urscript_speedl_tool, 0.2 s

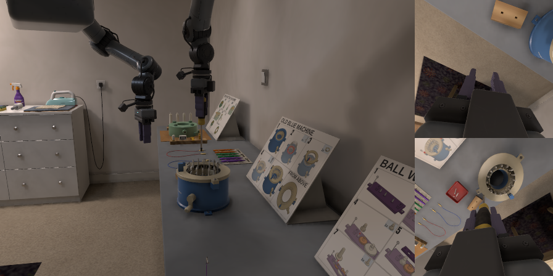R -20 166 1103, 0 100 1, -31 1 -95, 30. L -245 284 1184, 0 100 0, 50 0 -87, 36. Base. Camera 473, 0 23 97, 100 -1 0

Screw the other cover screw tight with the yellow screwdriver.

speedl(in_tool([0.001, -0.002, 0.003, 0.00, 0.00, -0.09]), a=5) # right
rq_move(255) # right
speedl(in_tool([0.000, 0.000, 0.000, 0.00, 0.00, 0.00]), a=5) # left
rq_move(157) # left
set_base([0.000, 0.000, 0.00])
